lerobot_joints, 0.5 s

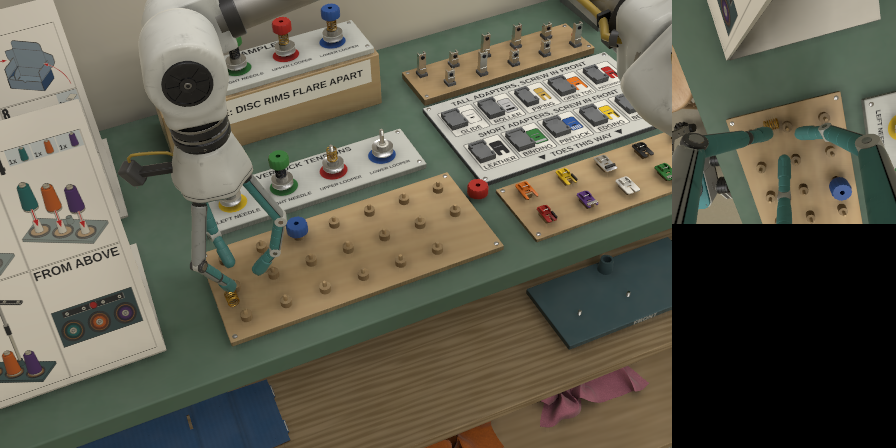R joints 42 93 -50 94 -89 79 -52, 400 -551 37, 0 0 -100, -59 -81 0, 30, tips 0 -21 200, 18 10 199, -19 11 199. Torso joints 350. Base. Camera 368 112 732, -10 -71 -70, -97 22 -9
{"j1.pos": 41.8, "j2.pos": 92.7, "j3.pos": -50.3, "j4.pos": 93.6, "j5.pos": -89.0, "j6.pos": 79.4, "j7.pos": -52.3, "grip.pos": 17, "thumb_x.pos": 0.0, "thumb_y.pos": -21.1, "thumb_z.pos": 199.5, "index_x.pos": 18.5, "index_y.pos": 10.4, "index_z.pos": 199.2, "middle_x.pos": -18.5, "middle_y.pos": 11.2, "middle_z.pos": 199.0, "t1.pos": 349.8, "forward.pos": 0.0, "left.pos": 0.0, "turn_left.pos": 0.0}

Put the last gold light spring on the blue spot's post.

{"j1.pos": 42.6, "j2.pos": 89.3, "j3.pos": -48.8, "j4.pos": 93.0, "j5.pos": -91.4, "j6.pos": 81.7, "j7.pos": -51.6, "grip.pos": 17, "thumb_x.pos": 0.0, "thumb_y.pos": -20.9, "thumb_z.pos": 199.5, "index_x.pos": 18.9, "index_y.pos": 10.3, "index_z.pos": 199.3, "middle_x.pos": -18.4, "middle_y.pos": 11.2, "middle_z.pos": 199.1, "t1.pos": 349.9, "forward.pos": 0.1, "left.pos": 0.1, "turn_left.pos": 0.0}
